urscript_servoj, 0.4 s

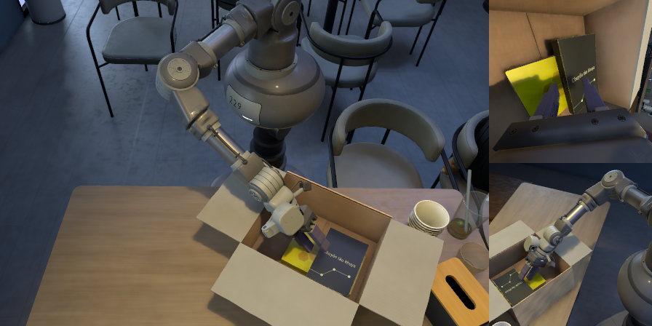R joints 5 96 60 100 91 -15 -106, 341 450 809, -18 71 -69, -16 67 73, 46. Torso joints 202. Camera 861 653 1723, -49 -44 -75, -69 72 3
servoj([0.0942, 1.6802, 1.0429, 1.7407, 1.5829, -0.2702, -1.8501])
rq_move(131)
set_torso([0.202])

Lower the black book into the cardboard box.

servoj([0.1545, 1.5921, 1.0852, 1.8391, 1.6262, -0.3052, -1.8353])
rq_move(23)
